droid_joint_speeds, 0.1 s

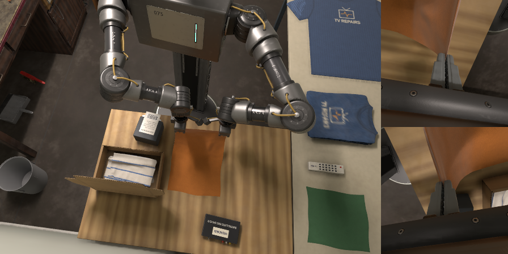R joints 84 -16 -109 92 -73 -6 99, 370 87 148, 0 0 -100, 99 16 0, 2. L joints 87 41 -119 136 -69 -24 100, 333 274 149, 1 0 -100, -99 -16 -1, 2. Torso joints 845. Base. Camera 815 256 1295, -37 -11 -92, -29 96 1

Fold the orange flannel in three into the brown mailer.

[0.66, -0.02, -0.01, -0.10, 0.20, 0.66, -0.07, 1.00, 0.62, 0.12, 0.21, -0.01, -0.16, 0.77, -0.07, 0.98, -0.020, 0.000, 0.000, 0.00]
